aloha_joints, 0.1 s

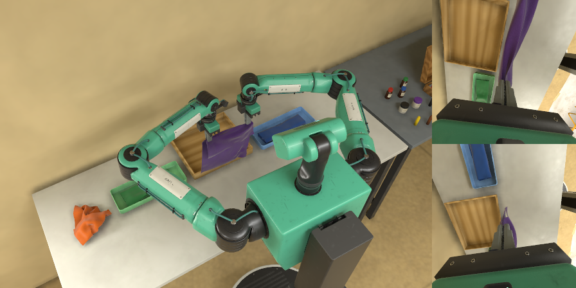R joints 93 32 -87 100 -87 94 -25, 579 -108 300, 0 -1 -100, -100 -6 0, 3. L joints 98 29 -93 101 96 -90 -15, 571 86 301, 1 0 -100, -100 -7 -1, 2. Torso joints 753. Base. Camera -426 536 1566, 58 -28 -77, -46 -89 -2
[1.706, 0.514, -1.617, 1.757, 1.680, -1.566, -0.260, 0.02, 1.626, 0.553, -1.519, 1.747, -1.517, 1.645, -0.438, 0.02, 0.753, 0.000, 0.000, 0.000]

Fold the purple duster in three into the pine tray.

[1.710, 0.501, -1.618, 1.709, 1.632, -1.556, -0.303, 0.00, 1.631, 0.536, -1.519, 1.699, -1.562, 1.622, -0.462, 0.05, 0.753, 0.000, 0.000, 0.000]
